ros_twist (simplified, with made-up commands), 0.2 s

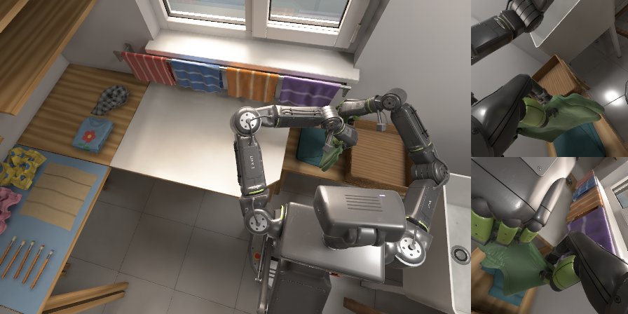R 544 -49 984, 13 1 -99, 2 100 2, 4, tips 16 26 123, 20 45 124, 7 45 124, -12 46 121, -27 88 110. L 418 -48 984, 12 0 -99, 1 100 1, 2, tips 17 -36 124, 21 -55 127, 5 -53 125, -13 -49 123, -28 -50 109. Base. Camera -78 216 1887, 36 15 -92, 24 -97 -7

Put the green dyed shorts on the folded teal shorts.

right_twist: {linear: {x: 0.027, y: -0.076, z: -0.063}, angular: {x: 0.00, y: -0.20, z: -0.01}}
right_gripper: {position: 0.000}
right_thumb: {thumb_x: 0.000, thumb_y: 0.000, thumb_z: 0.000}
right_index: {index_x: 0.000, index_y: 0.000, index_z: 0.000}
right_middle: {middle_x: 0.000, middle_y: 0.000, middle_z: 0.000}
right_ring: {ring_x: 0.000, ring_y: 0.000, ring_z: 0.000}
right_little: {little_x: 0.000, little_y: 0.000, little_z: 0.000}
left_twist: {linear: {x: 0.028, y: -0.076, z: -0.064}, angular: {x: 0.00, y: -0.17, z: 0.00}}
left_gripper: {position: 0.000}
left_thumb: {thumb_x: 0.000, thumb_y: 0.000, thumb_z: 0.000}
left_index: {index_x: 0.000, index_y: 0.000, index_z: 0.000}
left_middle: {middle_x: 0.000, middle_y: 0.000, middle_z: 0.000}
left_ring: {ring_x: 0.000, ring_y: 0.000, ring_z: 0.000}
left_little: {little_x: 0.000, little_y: 0.000, little_z: 0.000}
cmd_vel: {linear: {x: 0.000, y: 0.000}, angular: {z: 0.00}}
